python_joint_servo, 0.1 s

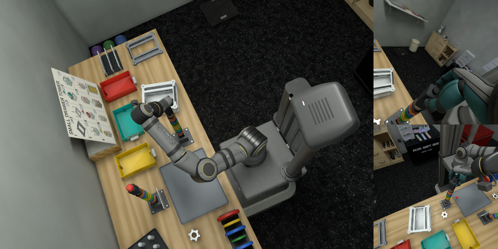R joints -21 70 -117 82 33 103 80, 327 -268 1156, 6 -19 -98, -95 -31 0, 15, tips 13 19 104, 14 56 105, 6 37 53. Torso joints 556. Base. Camera 290 330 2268, -1 -40 -92, -91 38 -16
arm.servo_j([-0.360, 1.215, -2.038, 1.430, 0.569, 1.806, 1.402])
arm.gripper.move(0.015)
arm.move_thumb(0.013, 0.019, 0.104)
arm.move_index(0.014, 0.056, 0.105)
arm.move_middle(0.006, 0.037, 0.053)
torso.move(0.556)
base.move(0.000, 0.000, 0.000)

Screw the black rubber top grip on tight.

arm.servo_j([-0.362, 1.215, -2.038, 1.432, 0.568, 1.805, 1.401])
arm.gripper.move(0.000)
arm.move_thumb(0.016, 0.031, 0.101)
arm.move_index(0.014, 0.045, 0.102)
